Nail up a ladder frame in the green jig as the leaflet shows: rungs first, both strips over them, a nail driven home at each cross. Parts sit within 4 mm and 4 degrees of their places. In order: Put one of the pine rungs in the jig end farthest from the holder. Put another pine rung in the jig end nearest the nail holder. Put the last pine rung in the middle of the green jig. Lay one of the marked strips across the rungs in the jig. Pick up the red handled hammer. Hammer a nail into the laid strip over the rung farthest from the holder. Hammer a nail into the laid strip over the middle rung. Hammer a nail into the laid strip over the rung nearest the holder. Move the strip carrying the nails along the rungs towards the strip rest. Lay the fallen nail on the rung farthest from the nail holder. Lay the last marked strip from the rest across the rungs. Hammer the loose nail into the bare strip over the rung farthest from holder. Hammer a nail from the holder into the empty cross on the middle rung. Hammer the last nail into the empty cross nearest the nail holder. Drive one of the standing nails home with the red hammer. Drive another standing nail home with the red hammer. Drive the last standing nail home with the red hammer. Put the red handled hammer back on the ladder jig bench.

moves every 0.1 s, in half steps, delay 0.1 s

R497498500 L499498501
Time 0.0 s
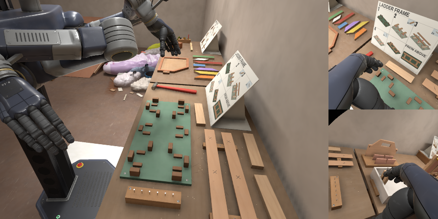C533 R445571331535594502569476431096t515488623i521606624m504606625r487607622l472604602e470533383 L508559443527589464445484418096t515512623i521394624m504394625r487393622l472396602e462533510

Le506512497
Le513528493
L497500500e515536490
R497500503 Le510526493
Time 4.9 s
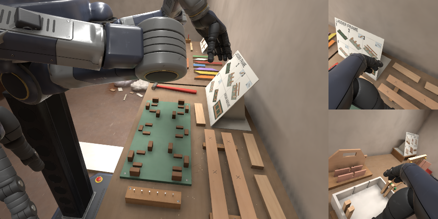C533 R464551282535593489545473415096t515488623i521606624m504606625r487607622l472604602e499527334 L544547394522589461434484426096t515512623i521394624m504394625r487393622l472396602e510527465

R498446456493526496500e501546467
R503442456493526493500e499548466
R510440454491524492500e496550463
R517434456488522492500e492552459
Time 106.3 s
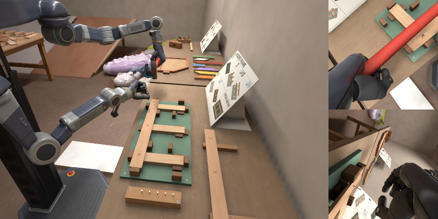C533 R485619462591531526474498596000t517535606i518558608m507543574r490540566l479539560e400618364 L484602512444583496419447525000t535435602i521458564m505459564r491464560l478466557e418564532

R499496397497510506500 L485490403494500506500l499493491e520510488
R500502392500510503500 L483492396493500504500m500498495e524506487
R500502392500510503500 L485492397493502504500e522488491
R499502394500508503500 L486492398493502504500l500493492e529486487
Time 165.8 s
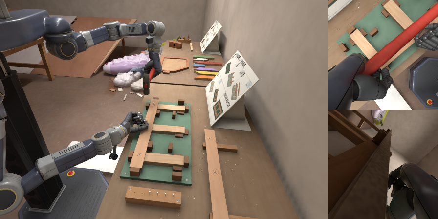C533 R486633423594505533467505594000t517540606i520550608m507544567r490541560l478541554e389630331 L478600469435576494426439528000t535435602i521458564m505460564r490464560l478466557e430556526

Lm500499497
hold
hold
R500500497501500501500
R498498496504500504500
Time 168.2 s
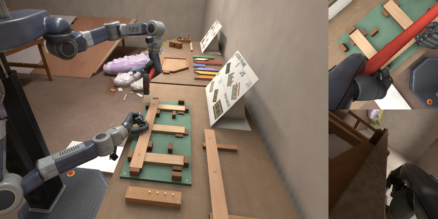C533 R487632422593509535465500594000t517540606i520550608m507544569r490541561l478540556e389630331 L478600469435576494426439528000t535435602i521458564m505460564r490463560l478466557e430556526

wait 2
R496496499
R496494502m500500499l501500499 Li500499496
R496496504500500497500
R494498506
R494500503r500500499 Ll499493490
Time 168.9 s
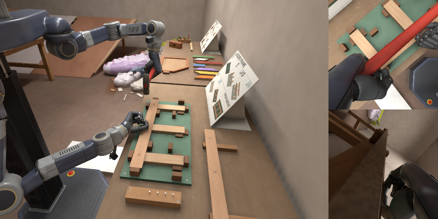C533 R486632422593508535465500594000t517540606i520550608m507544568r490541561l479540555e389630331 L478600469435576494426439528000t535435602i521458564m505460564r490463560l478466557e430556526

hold
R499502499m500500499
Ll500493490
hold
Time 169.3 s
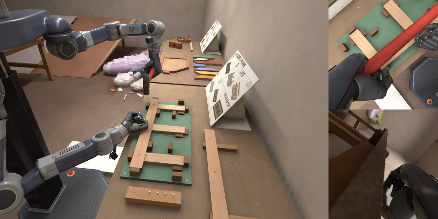C533 R486632423594508534465500594000t517540606i520550608m507544568r490541560l479540555e389630332 L478600469435576494426439528000t535435602i521458564m505460564r490463560l478466557e430556526

R497500497
hold
R497500497
R496500496
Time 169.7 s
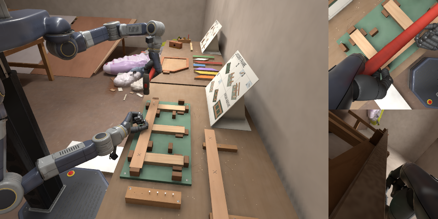C533 R486632423594508535465500594000t517540606i520550608m507544567r490541560l479540555e389630332 L478600469435576494426439528000t535435602i521458564m505460564r490463560l478466557e430556526

hold
R498500496
hold
Lm500497497
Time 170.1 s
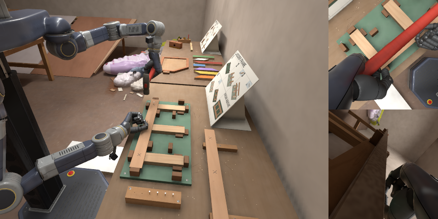C533 R486632422594508535465500594000t517540606i520550608m507544567r490541560l479540555e388631332 L478600469435576494426439528000t535435602i521458564m505460564r490463560l478466557e430556526

hold
hold
R499500499506504500500
R499498499511508500500
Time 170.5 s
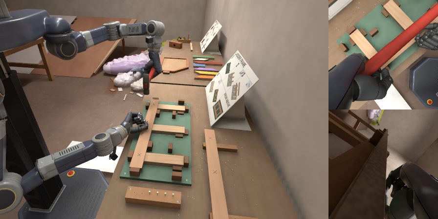C533 R486632422594508534466500594000t517540606i520550608m507544567r490541560l479540555e388631332 L478600469435576494426439528000t535435602i521458564m505460564r490463560l478466557e430556526

R499498499514510500500e453526560
R500496500514510500500e443528589
R504486501514510500500e445522613 Lm500498497
R500494500511508503500t501505498e449512614
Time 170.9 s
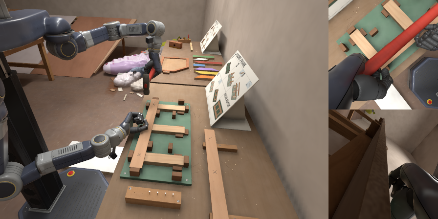C533 R487632422596504528472490596000t517540606i520550608m507544567r490541560l479540555e379636345 L478600469435576494426439528000t535435602i521458564m505460564r490463560l478466557e430556526

R493506499504504504500e468502569 Lr499493492
R496504496e491500519
Re500500497
Ri500496497e501500496
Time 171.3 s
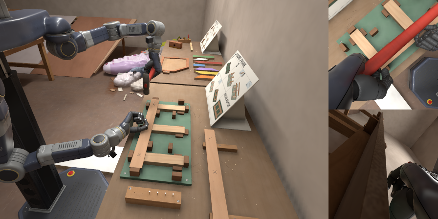C533 R487632422597505526475486596000t517540607i520550608m507544567r490541560l479540555e372637361 L478600469435576494426439528000t535435602i521458564m505460564r490464560l478466557e430556526

Re501500496 Lr500493493
Re501500496
R496498499e501500496
Re501500496
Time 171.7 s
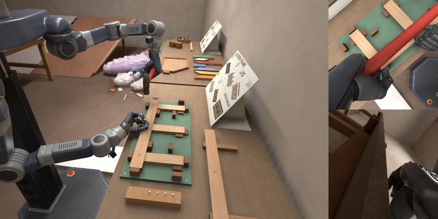C533 R487632422597505526475486596000t517540607i519550608m507544567r490541560l479540555e372637361 L478600469435576494426439528000t535435602i521458564m505460564r490464560l478466557e430556526

hold
hold
Ll499493490
Lr499493493
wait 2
R496500499501500501500
hold
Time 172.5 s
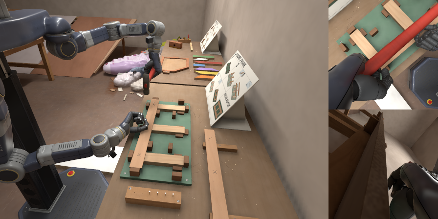C533 R487632422597505526475486596000t517540607i519550608m507544567r490541560l479540555e372637361 L478600469435576494426439528000t535435602i521458564m505460564r490464560l478466557e430556526

R497500497503500500500e496500516
R497498497e497500514
Re500500503
hold
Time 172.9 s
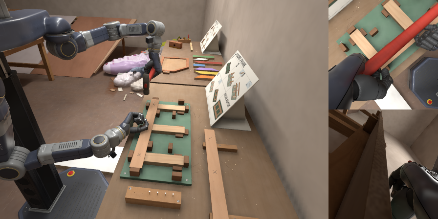C533 R487632422597505526475485596000t517540607i519550608m507544567r490541560l479540555e371637364 L478600469435576494426439528000t535435602i521458564m505460564r490464560l478466557e430556526

hold
Li500498495
hold
Ll500493490
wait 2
R494498497
Re500510497 L499494499e497506500
Re508524477 Le497510500
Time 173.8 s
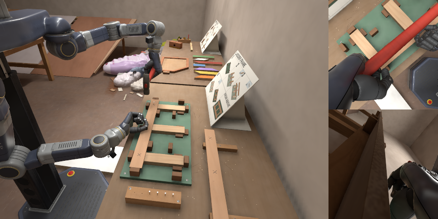C533 R486632422597505526475484596000t517540607i519550608m507544567r490541560l479540555e370637365 L478600469435576494426439528000t535435602i521458564m505460564r490464560l478466557e430556526

R497498497e516530463 Le499516499
Re519528457 L498496496e500518500
Re518524461 Le500518500
R497500497e512516476 L497498500r500493494
